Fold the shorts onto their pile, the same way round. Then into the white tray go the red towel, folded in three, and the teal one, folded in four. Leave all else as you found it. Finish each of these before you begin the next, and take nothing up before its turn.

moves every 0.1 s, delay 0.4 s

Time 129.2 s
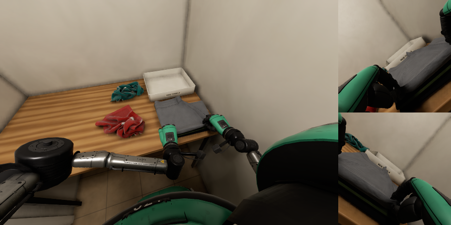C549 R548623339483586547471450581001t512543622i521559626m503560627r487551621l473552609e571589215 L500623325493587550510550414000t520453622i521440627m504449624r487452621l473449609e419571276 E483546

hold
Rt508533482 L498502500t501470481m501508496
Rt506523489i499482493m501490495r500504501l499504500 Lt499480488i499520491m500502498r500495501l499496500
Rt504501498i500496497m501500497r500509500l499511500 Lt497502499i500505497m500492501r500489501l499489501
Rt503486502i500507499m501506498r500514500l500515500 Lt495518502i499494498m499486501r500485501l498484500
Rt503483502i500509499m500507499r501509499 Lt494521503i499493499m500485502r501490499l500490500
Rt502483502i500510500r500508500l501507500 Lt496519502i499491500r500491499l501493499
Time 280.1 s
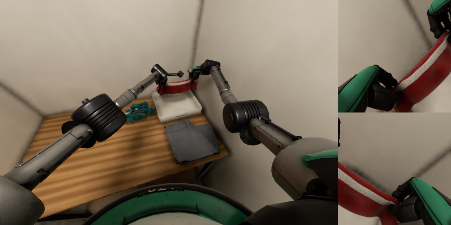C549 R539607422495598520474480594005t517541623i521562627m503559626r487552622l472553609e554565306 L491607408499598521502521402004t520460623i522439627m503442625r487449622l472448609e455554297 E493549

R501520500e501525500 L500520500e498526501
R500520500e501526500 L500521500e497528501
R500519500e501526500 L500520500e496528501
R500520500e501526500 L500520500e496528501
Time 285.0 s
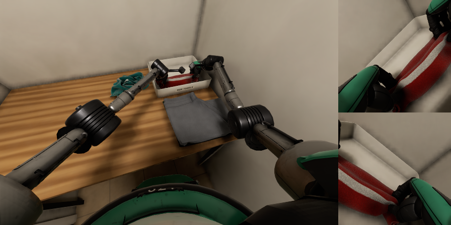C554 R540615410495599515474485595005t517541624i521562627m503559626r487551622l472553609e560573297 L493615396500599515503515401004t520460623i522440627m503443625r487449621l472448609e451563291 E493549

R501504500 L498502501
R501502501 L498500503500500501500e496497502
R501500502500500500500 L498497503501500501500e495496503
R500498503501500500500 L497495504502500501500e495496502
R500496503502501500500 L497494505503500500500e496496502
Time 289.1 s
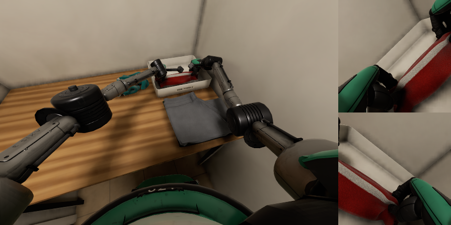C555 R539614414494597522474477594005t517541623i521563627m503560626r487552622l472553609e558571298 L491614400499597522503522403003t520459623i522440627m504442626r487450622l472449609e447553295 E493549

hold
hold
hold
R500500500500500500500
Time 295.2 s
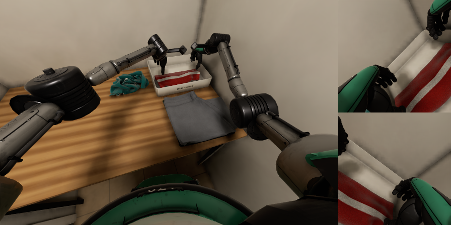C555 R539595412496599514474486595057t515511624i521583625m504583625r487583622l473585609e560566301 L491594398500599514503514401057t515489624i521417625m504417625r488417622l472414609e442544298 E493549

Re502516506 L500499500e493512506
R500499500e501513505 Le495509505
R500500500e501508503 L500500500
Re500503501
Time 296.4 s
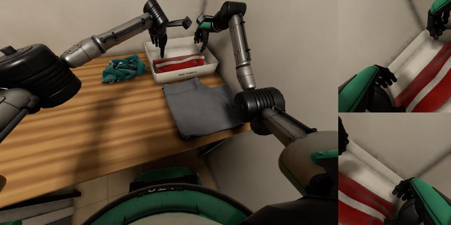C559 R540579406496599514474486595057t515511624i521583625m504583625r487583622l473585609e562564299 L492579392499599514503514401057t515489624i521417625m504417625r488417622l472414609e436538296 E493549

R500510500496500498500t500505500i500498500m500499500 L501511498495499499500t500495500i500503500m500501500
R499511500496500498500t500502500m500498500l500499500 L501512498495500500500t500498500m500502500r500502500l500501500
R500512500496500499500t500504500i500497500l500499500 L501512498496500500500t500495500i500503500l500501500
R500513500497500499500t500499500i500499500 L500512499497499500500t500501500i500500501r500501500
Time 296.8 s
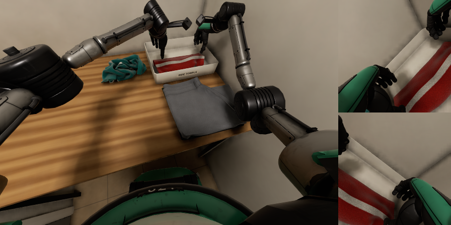C559 R540581406497599511473489596055t515512624i521581625m504582625r487583622l473584609e561563300 L492581391499599512503512401055t515488624i521418625m504418625r488418622l472416609e437538296 E493549

R500512500498500499500 L500512499
R499512500i500501500 L500513500499500500500i500499500
R499512500499500500500 L500513500
R500513500499500500500 L500513500499500500500
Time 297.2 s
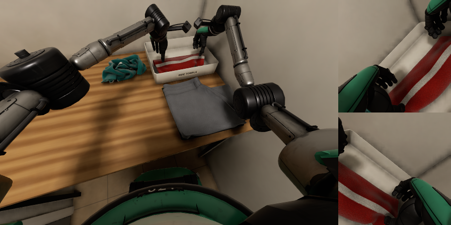C559 R540586406499600505473495596049t515515624i521579625m504580625r487580622l473582609e560562301 L493586390500600505504505400049t515484624i521421625m504420625r488420622l472418609e440539296 E493549

R500511500 L500511500499500500500
R500510499 L500509500
R500507499 L500507499
R500505500 L500506499
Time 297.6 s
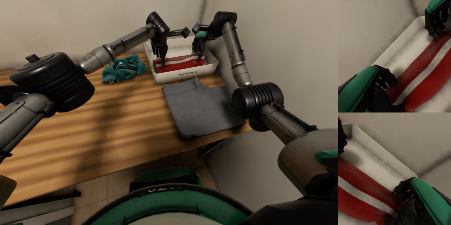C559 R540591406500600502473498596050t515514624i521579625m504579625r487580622l473582609e560562301 L493591390500600503504503400050t515486624i521421626m504421625r488420622l472418609e442541296 E493549

hold
R500501500
hold
hold
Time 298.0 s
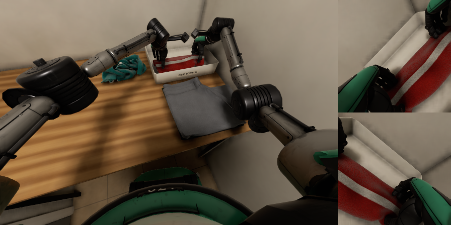C559 R540595406500600502473498596050t515514624i521579625m504579625r487580622l473582609e559563300 L493595390500600502504502400050t515486624i521421625m504421625r488420622l472418609e443543296 E493549

Lm500499500
hold
hold
hold
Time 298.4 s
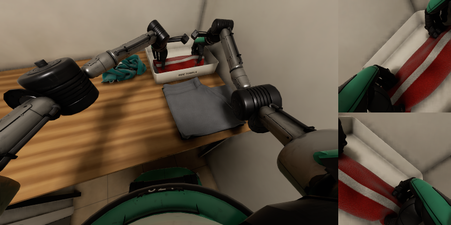C559 R540596406500600502473498596050t515514624i521579625m504579625r487580622l473582609e559563300 L493596390500600502504502400050t515486624i521421625m504421625r488420622l472418609e443543296 E493549

R500501500 L500501500
R500502500 Li499500500
R500503500 Lm500499501
L500501500
R500502500
R500502500 L500501500
R500502500 L500501500i501499500
R500502500
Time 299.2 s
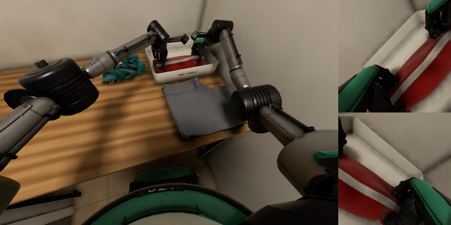C559 R540597406500600502473498596050t515514624i521579625m504579625r487580622l473582609e559563300 L493596390500600502504502400050t515486624i520421625m504420625r488420622l472418609e443543296 E493549

R500502500 L500501500
R500502500
L500502500m500500499
hold
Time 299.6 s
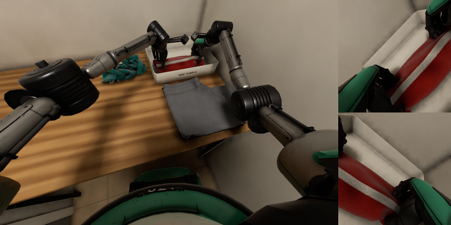C559 R540598406500600502473498596050t515514624i521579625m504579625r487580622l473582609e559563300 L493597390500600502504502400050t515486624i521421625m504420626r488420622l472418609e444544296 E493549

R500502500
hold
hold
hold
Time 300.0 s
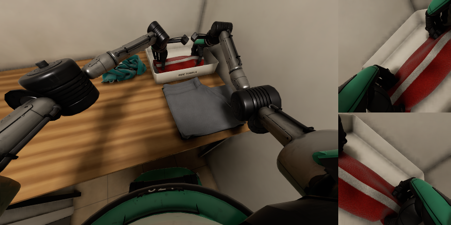C559 R540598406500600502473498596050t515514624i521579625m504579625r487580622l473582609e559563300 L493597390500600502504502400050t515486624i521421625m504421625r488420622l472418609e444544296 E493549

Lm500500501
Rr501500500 Li501498501
hold
Rm500501501
R500502500
Rr500499500
hold
Rm501501500 Li500498500
hold
Rr499500500 Li500498499
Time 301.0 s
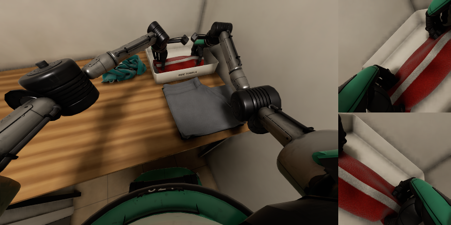C559 R540598406500600502473498596050t515514624i521579625m504579625r488580622l473582609e559564300 L493597390500600502504502400050t515486624i521421626m504421626r488420622l472418609e443544296 E493549

hold
L500502500m500499499
R500502500
hold
Rm499500500 L500502501
R500503500 Li500499501
Rr500500499 Lm500500501
hold
Rr501500500
Ri500501500 Li500498500
L500502500
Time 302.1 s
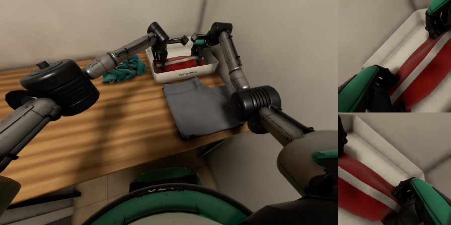C559 R540599406500600503473497596050t515514624i521579625m504579625r487580622l473582609e559564300 L493597391500600502504502400050t515486624i521421625m504420625r488420622l472418609e444544296 E493549

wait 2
Rt500499500i500502500m500502500r500501500l500501500 L500502501t500501500i500496500m500499500r500499500l500499500
Rt500498500i500503500m500503500r500502500l500502500 Lt500502500i501495500m500497500r500498500l500498500
Li501495500
R500503500i500503501m501503501r500502500 Li501495500
Ri500503501r499502500 L500503501m500498500r500499500
R500503501t500498500i500505500m500505500r499504500l500502500 Lt500503500i500494500m499496500r500497500l500498500
Ri500505500 Lm499496500
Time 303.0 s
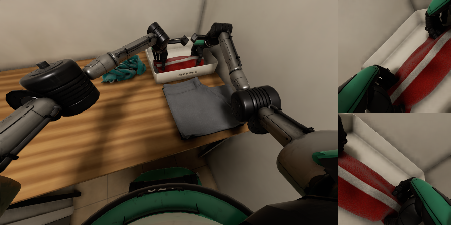C559 R540599406500600503473497596053t515513624i521580625m504581625r488581621l473584609e559564300 L493597391500600502504502400053t515487624i521419625m504419625r488419622l472416609e444544296 E493549

Ri500505500m500504500r500503501 Lt500502500m500496500
Rt501499500r500502501 Lt500502500i501498500m500496500r500498500l500498500
Rt501497501i501506500m500504501r500503500l500502500 Lt500502500i501498500r500498500
Rt500498501i501505500 Li501499500m500497501
R500503500t500496500i501507499m500505500r501504500 L500502500t500503500i501498500m500495501r500497500l501499500
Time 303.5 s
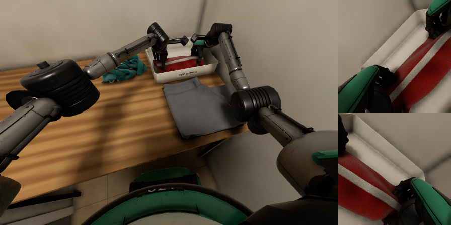C559 R540599406500600503473497596057t514511624i521583626m504584625r487584621l472586609e559564300 L493598391500600502504502400060t515489624i521414625m504416625r488416622l472414609e444544296 E493549

Rr501501500l500502500 Lt500502500i501499500m500497500r500498500l501498500
Rt500496500i500507500m500505500r500502500 L500502500t500504500i501496500m500494500r500496500l500496499
Ri500505500m500504500l500503499
R500502501 L500502501i500497500r500498500
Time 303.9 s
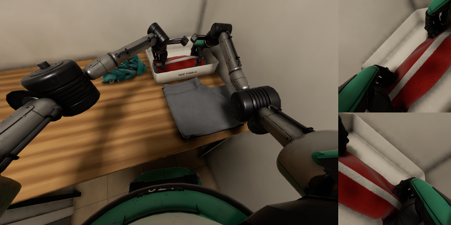C559 R540599406500600503473497596064t515508625i521587626m504588626r487588622l472588609e559564300 L493598391500600502504502400065t515492624i521411625m504412625r488414622l472412609e444544296 E493549

R500503501t500497500i500503500m500504500r500502500l500504499 L500502501t500502500r500499500
Rr500502500 Lt500503500i500497500m501497500r500498500l500498499
Rt500497500m500505500r500503500l500504498 L500502501t500502500m501498500l500499500
Rt500497500i500503500m500506500r500504500l500503499 L500503501t500503500i500495500m501496500r500497500l500497499
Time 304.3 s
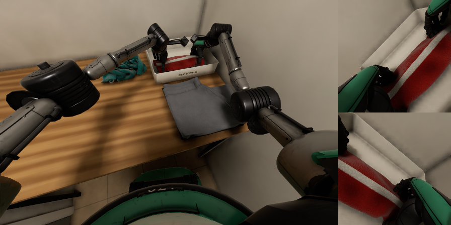C559 R540599406500600502473498596074t515504625i521594625m504592625r487590622l472590609e559564300 L493598390500600502504502400072t515495624i522409625m504408625r488410622l472408608e444544296 E493549

Rt500498500i500502499r500504500 Lm500496500
R500503501 Li500496500r500498500
Rt500498500i500503499m500505500r500504499l500501499 Lt500502500m500497500r500498500l500498499
Rr500504499 Lt500503500i500496499m500497500r500497500l500498499
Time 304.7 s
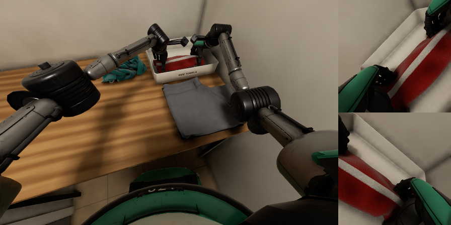C559 R540600406500600503473497596079t515501625i521595626m504594625r487592622l472594607e559564300 L493598391500600502504502400076t515498624i521407625m504406625r488408622l472408608e444545296 E493549

L500503501r500498500
Rt500497500i500503500m500507500r500504500l499504498 Lt500503500i500495499m500496500r500497500l500496498
Rt500498500l499505498
R500503501
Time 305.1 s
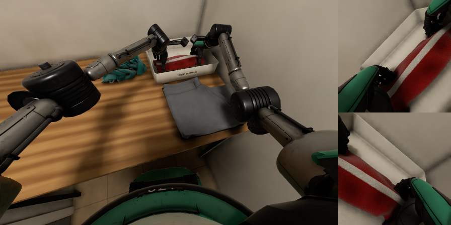C559 R540600406500600503473497596083t515499625i521597625m504596625r487597621l473595607e559564300 L493599391500600502504502400082t515500624i521404626m504403625r487405622l472405607e444545296 E493549

Rt500499500i500502501m500506500r501502500l500504498 L499503500t500501500i501498500m500498500r500499500l499496498
Rt500498500m500506500r501503500l500503499 Lt500502500i501497500m500497500r500498500l499495498
Rm500506499r500503500 Li501499500m500498500l499496498
Rt500497500i500502499m500507499r500504500l500503498 Lt501503500i500497500m499496500r500496500l499495498
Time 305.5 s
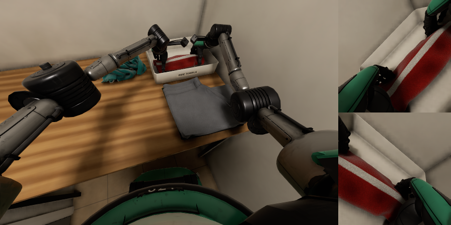C559 R540600406500600503473497596089t515496624i521600625m504599625r487601621l472596606e559564300 L493599391500600502504502400089t515504624i521400625m504400625r487402622l473404607e444545296 E493549

L500503501
Rl500502499
Rt500498500i500504499m499506500r499502500l500502499 Lt500501500
Ri500505498l500502499 Lt500502500i501498499m500497500r500498500l500498499
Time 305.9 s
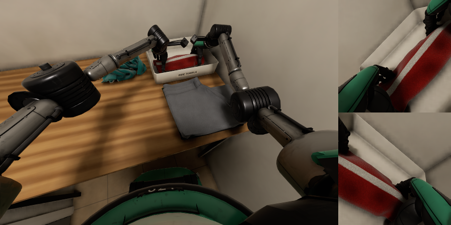C559 R540600406500600503473497596094t515494624i521602625m504603625r488603621l472600605e559564300 L493599390500600502504502400093t514506624i521398625m504398625r487400622l472402606e444545296 E493549

L499503501
Li501499499
R500503500t501499500i501504499 Li500501500
Rt501498500i501506498m499504500r500501500l500501499 Lt500502499m500497500r500498500l500499499
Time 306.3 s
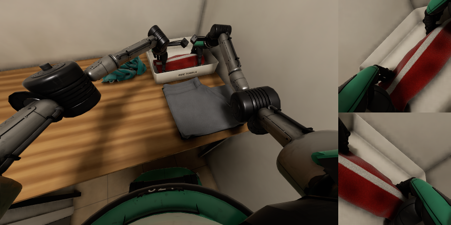C559 R540600406500600503473497596096t515490624i520603625m504605625r488606621l472602603e559564300 L493599391500600502504502400096t515509624i521395625m504396625r487397622l472398604e444545296 E493549

Li500503501
Rm500503500l500501500 L500503501i500504501
Ri501501500m500501500l500499501 Li500506502
R501503501i501499501m500499500l500499501 Li500507502
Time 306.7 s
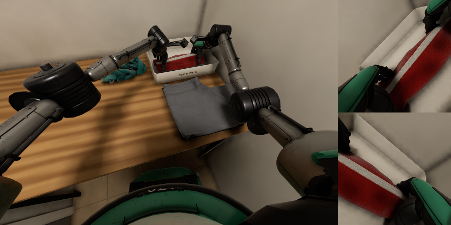C559 R540600406500600503473497596096t515490624i520605624m504608625r487607621l472603603e559564300 L493600391500600502504502400096t515510624i521394624m504394625r487395622l472397603e444545295 E493549

Rl500501500 Li500508502
R500503500i501498501m500498500r500500501 Li499509502m501499499
R500503500i501499501r500499501 L500503500i499510502
Rm500498501 L500503499i499510503m500499500
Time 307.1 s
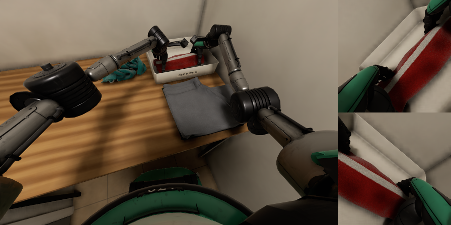C559 R540600406500600503473497596096t516488623i521610623m504610625r487608621l472604603e559564300 L493600391500600502504502400096t515512623i521396624m504392625r487393622l472399604e444545295 E493549

Ri501498501m500497501 Li500510502
Li500510502m500500501
Rm500497501r500499500
Rm500496501
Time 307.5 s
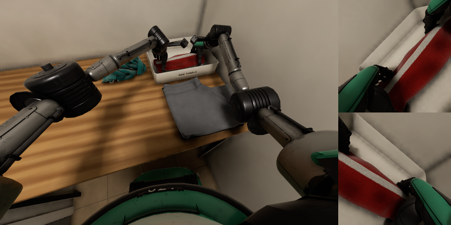C559 R540600406500600503473497596096t516488623i521607624m504609625r488608622l472603603e559564300 L493600391500600503504503400096t515512623i521399625m504393625r487393622l472399604e445545295 E493549

Ri500498501
R500504499 Lm500500499
Rm500496501r499499499
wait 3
Rm500496501r500499501 Lm500500501
hold
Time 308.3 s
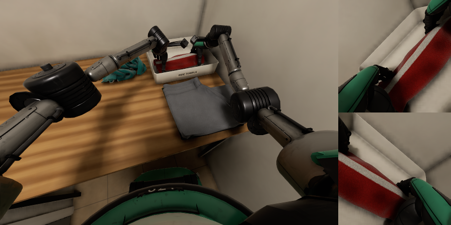C559 R540600406500600503473497596096t516488623i521605624m504607625r487607621l472603603e559564300 L493600391500600503504503400096t515512623i521400625m504393625r487393622l472399604e444545295 E493549

Ri499500500
hold
Lm499500500
Rm501496501
hold
Ri501500500m501495501
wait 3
Rr501499501
hold
hold
Ri500502499r500499500
hold
hold
Lm500499500
Ri500503499
Ri499504499m501497500
hold
hold
Rm500497501r499500500
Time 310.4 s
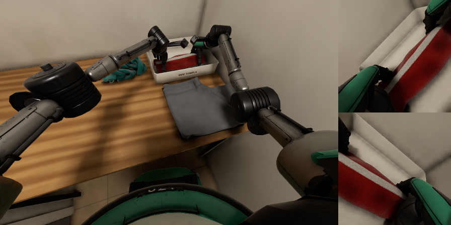C559 R540600406500600504473496596096t516488623i521604625m504606625r488606622l472604603e559564300 L493600391500600503504503400096t515512623i521400625m504394625r487393622l472398603e444545295 E493549

Ri500501500
R500504500 Ll500498499
hold
Ri501500500
Ri501500500
Rr500500499
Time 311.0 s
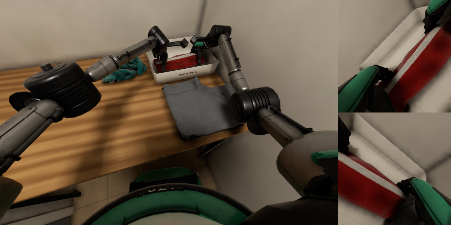C559 R540600406500600503473497596096t516488623i521607623m504606625r487607622l472604603e559564300 L493600391500600503504503400096t515512623i521400625m504394625r487393622l472397603e444545295 E493549

hold
Rm501498501
R501503499
Rr500500501
R500504499
Li501508502
Rm500498501
hold
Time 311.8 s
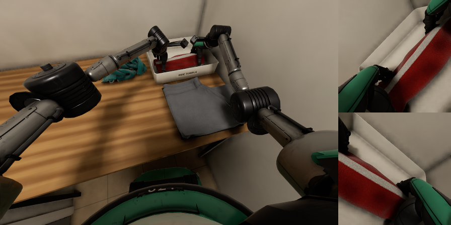C559 R540600406500600503473497596096t515488623i521606624m504606625r487607621l472604603e559564300 L493600391500600503504503400096t515512623i521400625m504394625r487393622l472396602e444545295 E493549

Rm500499501 Li500508502m499499500
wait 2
Rm501499500
Ri500501500
Li500507501
Rm500499500 Li500506501
hold
Lm499499499
hold
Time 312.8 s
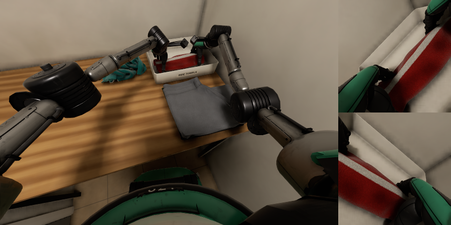C559 R540600406500600504473496596096t515488623i521606624m504606625r487607622l472604603e559564300 L493600391500600503504503400096t515512623i521401626m504394625r487393622l472396602e444545295 E493549

Ri499499500
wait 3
Li501507501m500500501
Ri500499501
hold
Rm501499501 Li500508502
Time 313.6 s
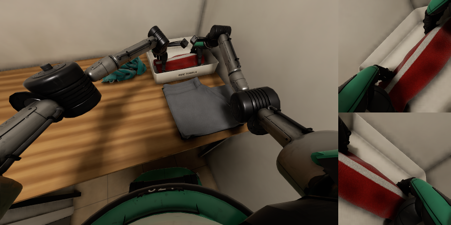C559 R540601406500600503473497596096t515488623i521606624m504606625r487607622l472604603e559564300 L493600391500600503504503400096t515512623i521400626m503393625r487393622l472396602e444545295 E493549

Ri501499500
Ri501498500
hold
Ri500498501
Ri500496501
Ri499495502
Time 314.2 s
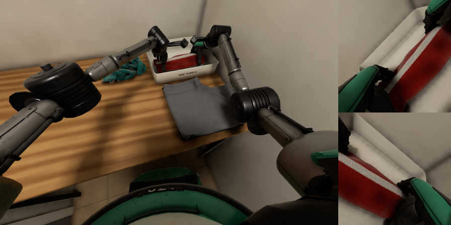C559 R540600406500600503473497596096t515488623i521606624m504606625r487607622l472604603e559564300 L493600391500600503504503400096t515512623i521401626m504394625r487393622l472396602e444545295 E493549

Ri499495502
Ri499494502m500500501 Lm500499500
hold
hold
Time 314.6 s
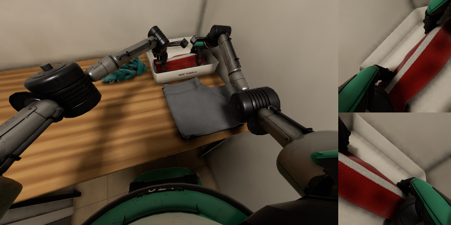C559 R540600406500600504473497596096t515488623i521604624m504606625r487607622l472604603e559564300 L493600391500600503504503400096t515512623i521401626m504394625r487393622l472396602e444545295 E493549

Ri500497500
Rm500501500
Ri500498500m500501499
Ri500497501
Ri500496501
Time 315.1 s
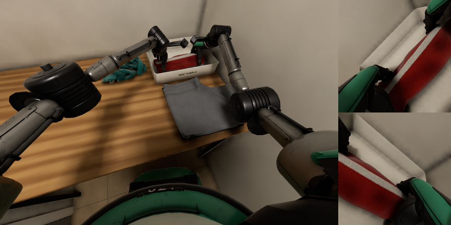C559 R540600406500600504473496596096t515488623i521601626m504605626r487607622l472604603e559564300 L493600391500600503504503400096t515512623i521401626m504394625r487393622l472396602e444545295 E493549

Ri500495501
Ri500494501
Ri500493502r501500500
Rm500501500
Ri499492502m500502500
Ri499492502
Ri500491502
Lm501500499
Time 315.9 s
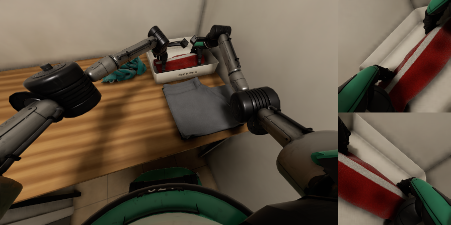C559 R540600406500600503473497596096t515488623i521601625m504606625r488607622l472604603e559564300 L493600391500600503504503400096t515512623i521401626m504394625r487393622l472396602e444545295 E493549

Rr499500500 Li499508501
hold
Rm501503501 L500503499m500499500
hold
Rm500504500 Lm500499501
hold
Rm500504499
Ri499493501
hold
Rm500504499 Li500507502
R501504499 Lm499499500
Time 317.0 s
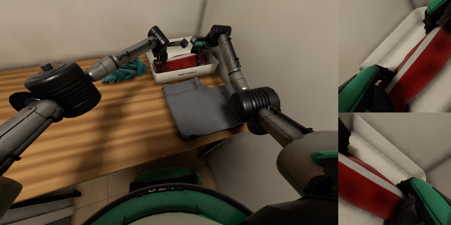C559 R540600406499600504473496596096t515488623i521599626m504606626r488607622l472604603e559564300 L493600391500600503504503400096t515512623i521401626m504394625r487393622l472396602e444545295 E493549

Ri500492502m500505499
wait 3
Li500506501
hold
Rr500499500 Li500505501
Ri500493501
